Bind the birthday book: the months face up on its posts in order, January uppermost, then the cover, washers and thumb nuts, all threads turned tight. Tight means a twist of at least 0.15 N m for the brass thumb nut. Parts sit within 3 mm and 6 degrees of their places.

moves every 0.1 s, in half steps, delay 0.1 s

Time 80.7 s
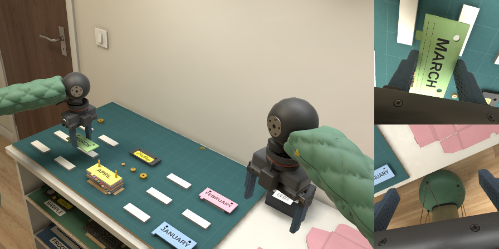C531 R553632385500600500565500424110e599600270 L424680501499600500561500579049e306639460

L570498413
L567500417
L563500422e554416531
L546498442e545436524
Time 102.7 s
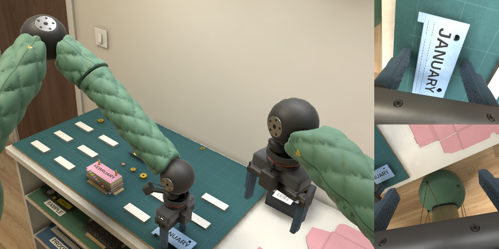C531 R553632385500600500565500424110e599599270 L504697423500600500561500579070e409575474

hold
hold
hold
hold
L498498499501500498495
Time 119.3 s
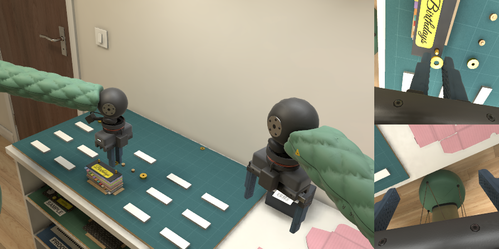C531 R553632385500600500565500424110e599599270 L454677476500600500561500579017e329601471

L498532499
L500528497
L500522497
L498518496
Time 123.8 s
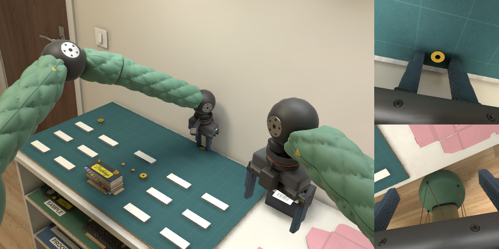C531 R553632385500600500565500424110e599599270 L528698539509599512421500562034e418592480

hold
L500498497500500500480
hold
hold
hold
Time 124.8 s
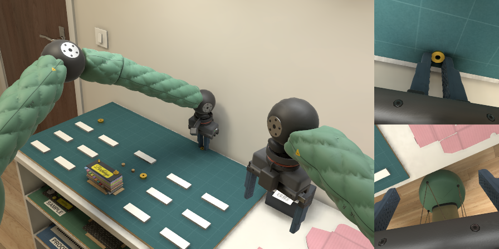C531 R553632386500600500565500424110e599599270 L528697539509599512421500562016e417591479

L493404492
L473400482500504500500
L448416469500512500500
L425452457500528500500
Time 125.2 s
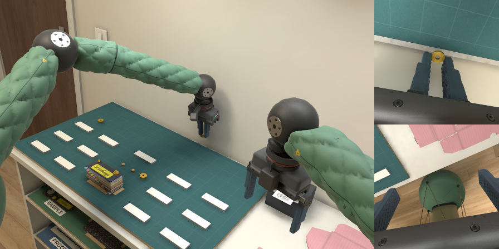C531 R553632385500600500565500424110e599599270 L525679537510599512423500563016e407581478

L409478447500542500500
L403496445500550500500
L403498443500552500500
L404498441499552502500
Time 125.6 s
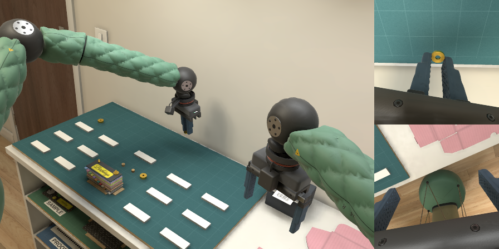C531 R553632386500600500565500424110e599599270 L506675526514599509445500583016e382581478

L403496440499552502500
L403498443499552502500
L403498443499552502500
L405498444500550500500
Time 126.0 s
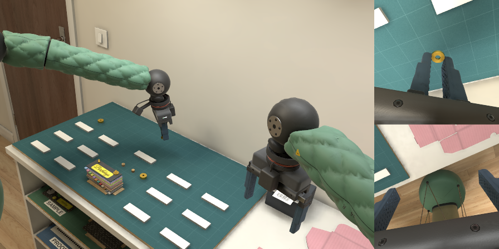C531 R553632385500600500565500424110e599599270 L484675513516599503484500599016e357587477

L401498441500552500500
L403498443499550502500
L403498443499550502500
L403498443499552502500
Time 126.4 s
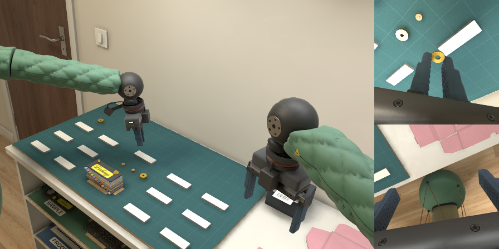C531 R553632385500600500565500424110e599599270 L466675503516599498516500599016e333600472

L401498441499552502500
L408498446502548501500
L413498450502544501500
L435498464499534502500
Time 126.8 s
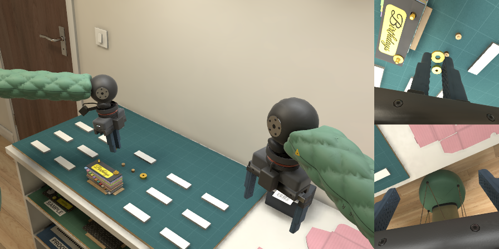C531 R553632385500600500565500424110e599599270 L446675491515599493550499587016e313622465

L458498476499522502500
L480498487
hold
L500496497499500502500
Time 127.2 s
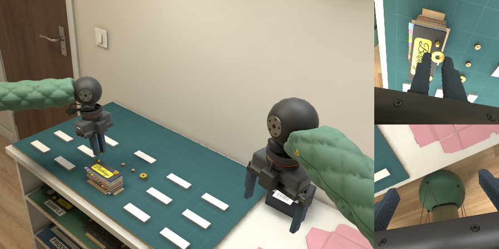C531 R553632385500600500565500424110e599599270 L439675487513599491561499579016e309630463

hold
hold
L497512498
L497526498
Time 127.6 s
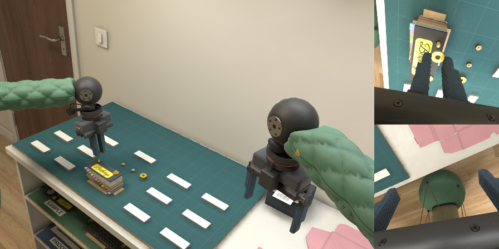C531 R553632386500600500565500424110e599599270 L439675487513599490561500579016e309630463

L500530497
L500526497
L500522497
L498518496
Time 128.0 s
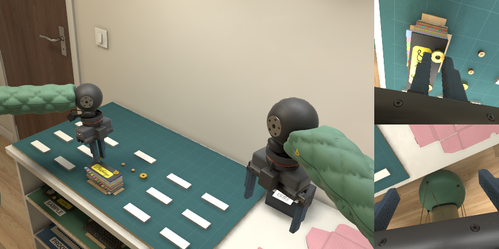C531 R553632386500600500565500424110e599599270 L439682487513599490561500579016e309631463

L498510496
hold
hold
L498498499500500500526
hold
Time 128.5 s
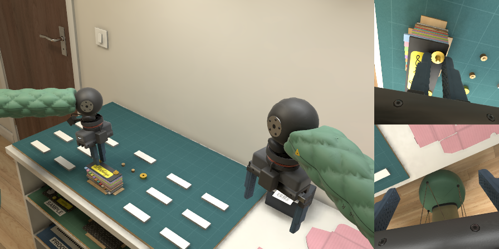C531 R553632386500600500565500424110e599599270 L439684487513599490561500579016e309632463

hold
hold
L500492497
L500478497
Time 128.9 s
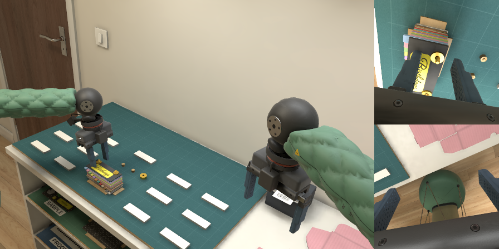C531 R553632386500600500565500424110e599599270 L439684488513599490561500579042e309632463

L498466506502496501500
L491468536502476501500
L485476571502454504500
L479492594502440504500
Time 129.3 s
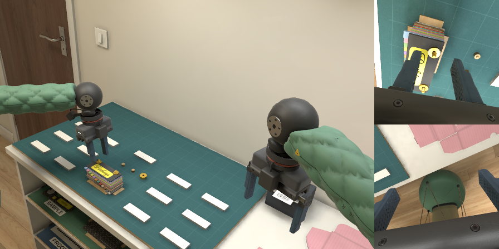C531 R553632385500600500565500424110e599599270 L438679493513599492552500586042e309631463

L478504603502436504500
L475512604501434506500e519470514
L475510604502434507500e525462516
L475512604502432507500e533452520
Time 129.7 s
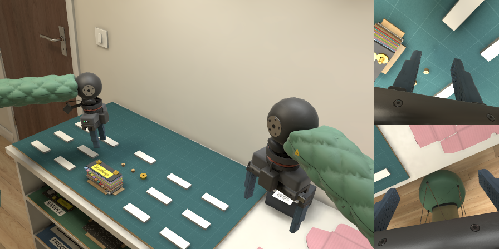C531 R553632386500600500565500424110e599599270 L433681515511599498508501600042e311627464

L475510606501432506500
L476510602501434506500
L476508602501434506500
L475508601498434506500
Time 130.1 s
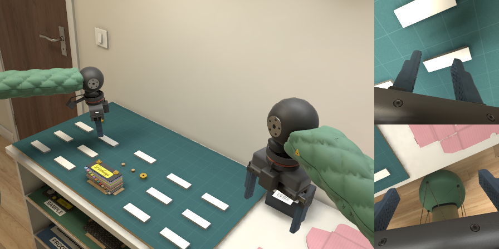C531 R553632386500600500565500424110e599599270 L427684540506600503454500589042e319617468

L475508601498434506500
L475510604499432504500
L476510602498434503500
L478508593498438503500
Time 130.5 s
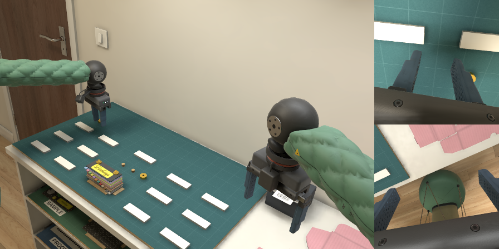C531 R553632386500600500565500424110e599599270 L423687559502600502421500561042e332607474

L481506583498444503500
L486502559499460502500
L491500538500474500500
L495496516
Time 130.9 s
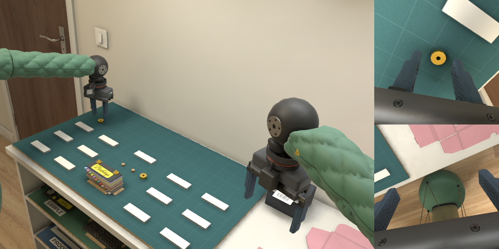C531 R553632386500600500565500424110e599599270 L419689576500600500405500530042e344603478

L496496502500496500500
L498494496
hold
hold
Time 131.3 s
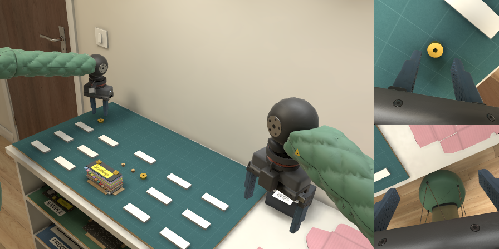C531 R553632385500600500565500424110e599599270 L419689577500600499404500526042e344603478

hold
L499516494
L500534493
L500542493e522524511
L502534494e523518510
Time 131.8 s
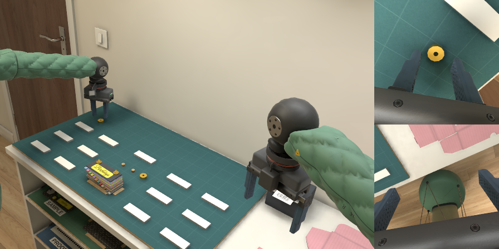C531 R553632386500600500565500424110e599599270 L419695577500600499404500526042e345605479

L499518494
hold
hold
hold
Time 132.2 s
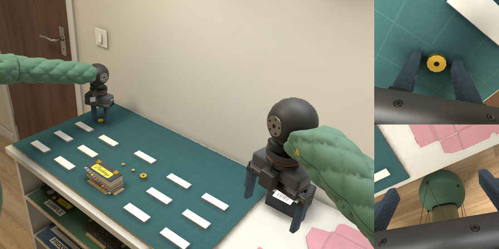C531 R553632385500600500565500424110e599599270 L419698576500600499404500526042e345606479

L500496497
L500498497502500501477
hold
hold
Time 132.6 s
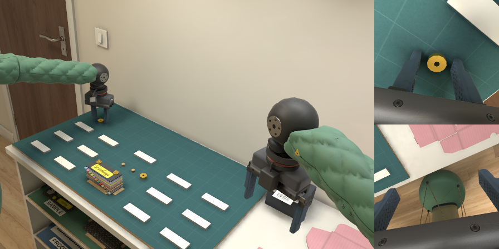C531 R553632386500600500565500424110e599599270 L419699577499600500404499526042e345606479

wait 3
L500494497500500500494
hold
hold
L498494496
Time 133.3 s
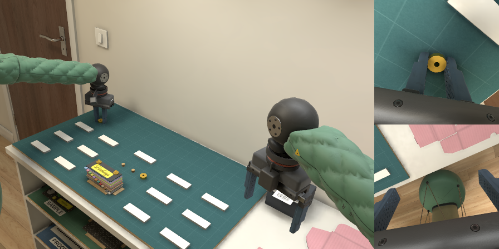C531 R553632386500600500565500424110e599599270 L419699576499600500404499527023e345606479

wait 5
L498474496
L499452494501496498500
L499422494501484498500
L501402488500470500500
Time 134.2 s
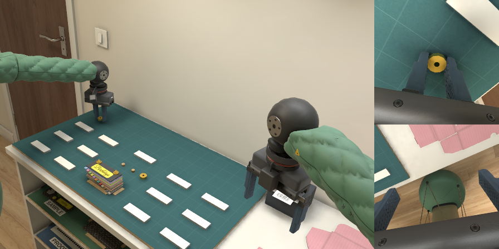C531 R553632386500600500565500424110e599599270 L419693576500600500403500524023e343604478

L506404465499462502500
L512426437499460502500
L515458414500460500500
L517482400500460500500
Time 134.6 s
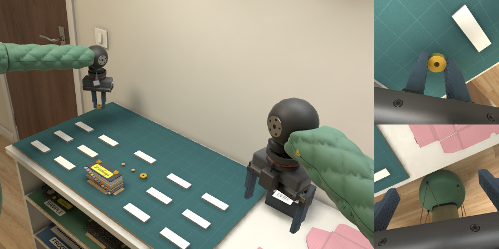C531 R553632385500600500565500424110e599599270 L422675565500600501400500493023e335600473

L518496396498460499500e461516486
L520496393498460499500e466522489
L520498393498460499500e470522490
L521498391497460500500e474522491
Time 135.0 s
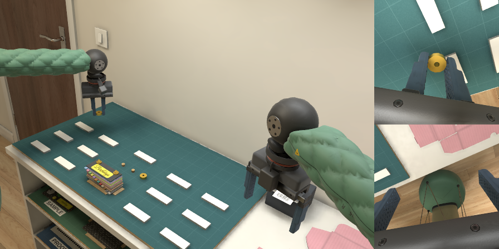C531 R553632386500600500565500424110e599599270 L426675543500600501407500464023e323605469

L520498393497460500500
L519496394499460502500
L520496393500460500500
L521498391500460500500
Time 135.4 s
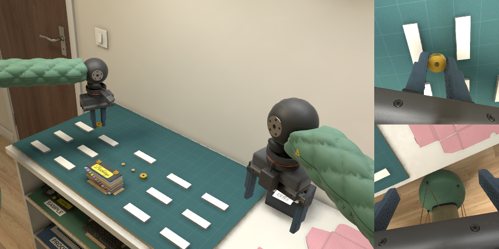C531 R553632385500600500565500424110e599599270 L430675524499600500419500441023e316612466

L520498393498460499500
L519498394498462499500
L518498396498462499500
L516496405497464500500e508492503
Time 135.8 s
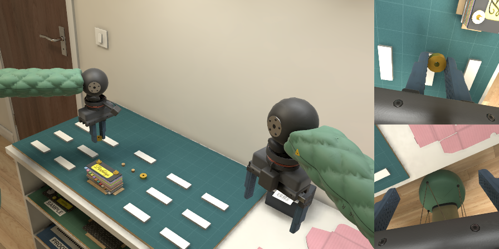C531 R553632385500600500565500424110e599599270 L435675502500600501439500421023e313617465

L515496424499470502500
L510496450500482500500
L505496474500492500500
hold
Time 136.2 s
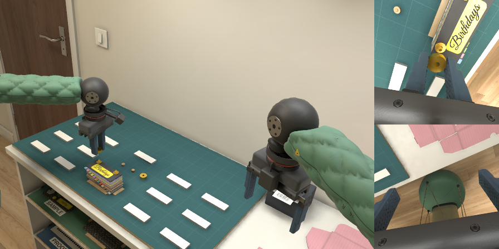C531 R553632385500600500565500424110e599599270 L438675489500600500454500411023e313617465

hold
hold
hold
hold
L497510498
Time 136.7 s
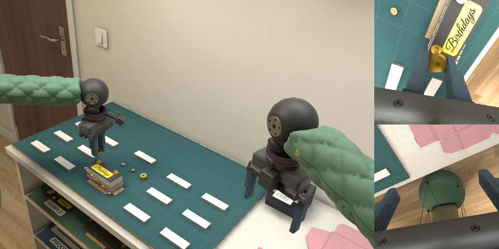C531 R553632386500600500565500424110e599599270 L438675488500600500455500411023e313617465

L498524499
L498530499
L498526499
L498520496
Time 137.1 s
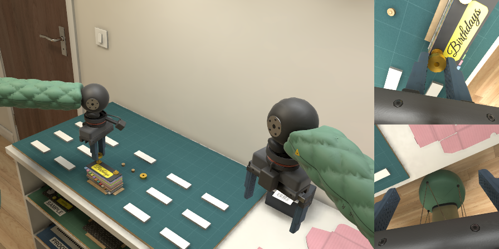C531 R553632386500600500565500424110e599599270 L437681489499600500455500411023e314618465

L498512496
L500504497
hold
hold
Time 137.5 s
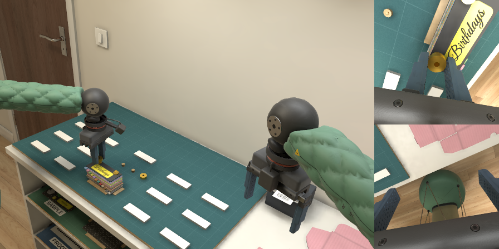C531 R553632385500600500565500424110e599599270 L438683488500600500455500411023e314618465

L498498496500542500500
L498498496500586500500
L498498496500606500500e509488504
L498498496500606500500
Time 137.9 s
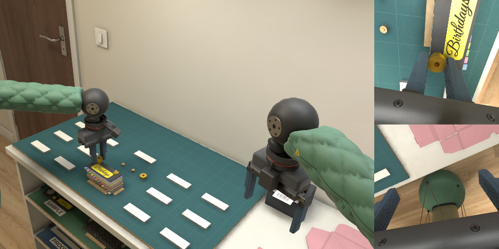C531 R553632386500600500565500424110e599599270 L438683489500600500418500442023e313618465

L498498496500608500500
L497498498500606500500
L497498498499608502500e511482506
L497498498499606502500
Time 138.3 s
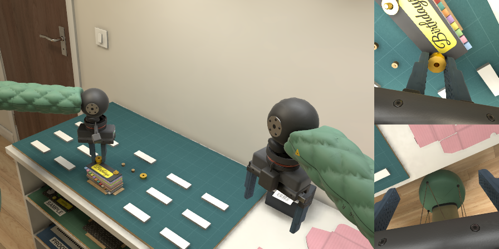C531 R553632385500600500565500424110e599599270 L438683488500600500403500526022e313619465

L497498498500606500500
L497496498500608500500
L497496498502606501500e511484506
L498498496502608501500
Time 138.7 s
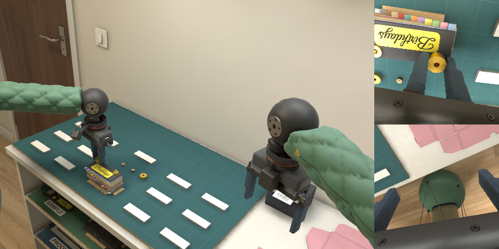C531 R553632386500600500565500424110e599599270 L438683488500600500442500581022e313620465

L497498498502608501500
L497496498502606501500
L497496498500606500500e509486504
L497496498502606501500
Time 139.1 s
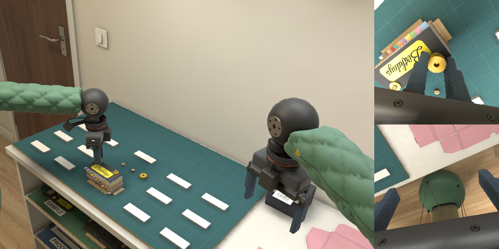C531 R553632385500600500565500424110e599599270 L438683488501600500515500599022e313620465

L497496498502608501500
L497496498502608501500e515482506
L498496499500606500500
L498496499500608500500
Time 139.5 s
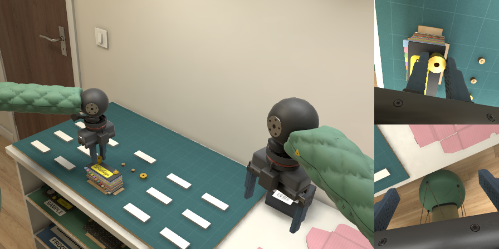C531 R553632386500600500565500424110e599599270 L438683488501600500580500559022e313621465

L497496498502608501500
L497496498502606501500e511486506
L497496498502608501500
L498496499500608500500
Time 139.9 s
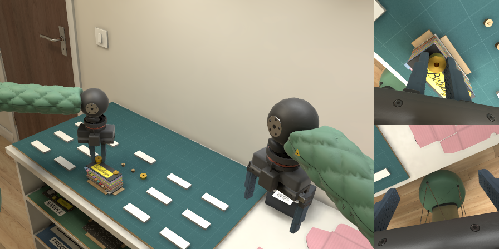C531 R553632385500600500565500424110e599600270 L438683488501600500597500476022e313622465

L498496499500606500500
L497496498500606500500
L497496498502608501500
L498496499502600501500e512484507
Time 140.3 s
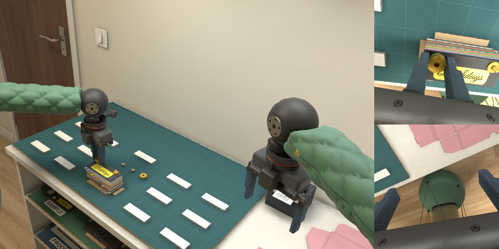C531 R553632386500600500565500424110e599599270 L437683488501600500560499420022e313621465

L498496499500564500500
L498496499500524500500
hold
hold
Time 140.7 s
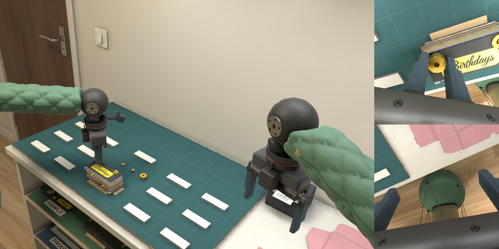C531 R553632386500600500565500424110e599599270 L438683488500600499535499406022e313622465

L497496498502500501510
hold
hold
L500496497500498500500
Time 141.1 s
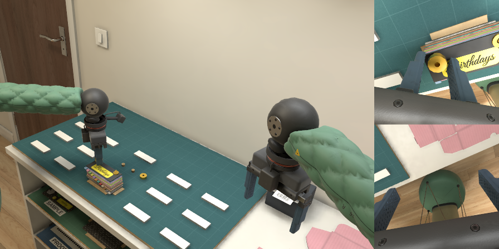C531 R553632386500600500565500424110e599599270 L437683489500600500535500406032e313622465

L500496497500492500500
L500496497500456500500
L498496496500416500500
L498496496500398500500
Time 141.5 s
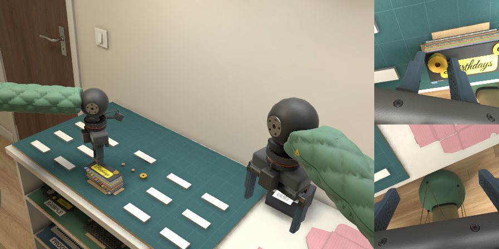C531 R553632386500600500565500424110e599599270 L437683489500600500562500421032e313621465

L500496497500392500500
L500496497500392500500
L500496497500392500500e511486506
L500496497500392500500
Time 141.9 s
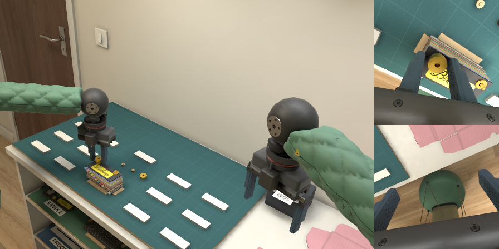C531 R553632385500600500565500424110e599599270 L438683488500600500600500498032e313621465

L497496498500392500500
L498496499500394500500
L500496497500394500500
L500496497500394500500
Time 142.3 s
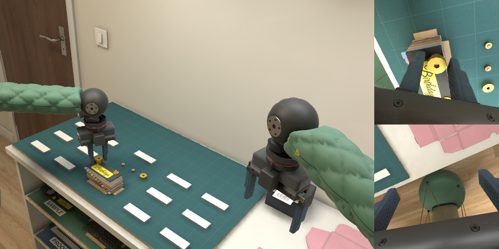C531 R553632386500600500565500424110e599599270 L437683489501600500578500562032e313621465

L498496496500394500500e509484504
L498496496500390500500
L498496496499390502500
L500494497500394500500e515478506
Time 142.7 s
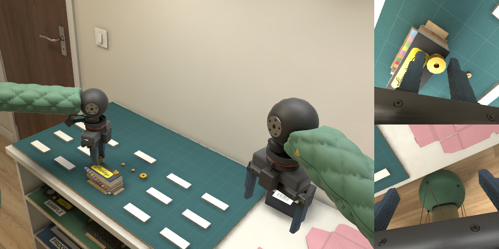C531 R553632386500600500565500424110e599599270 L437683488500600500511500599032e313620465

L500496497500394500500
L498498496500394500500
L498496499500394500500
L498494499500392500500
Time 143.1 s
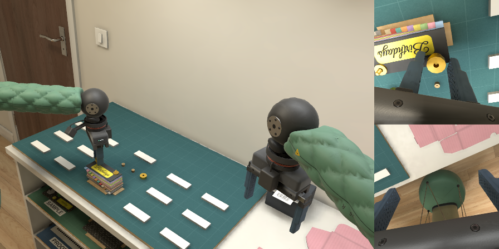C531 R553632386500600500565500424110e599599270 L438683489500600500438500578032e313619465

L498496496500394500500e509484504
L498496496500394500500
L498498496500392500500
L500496497500392500500
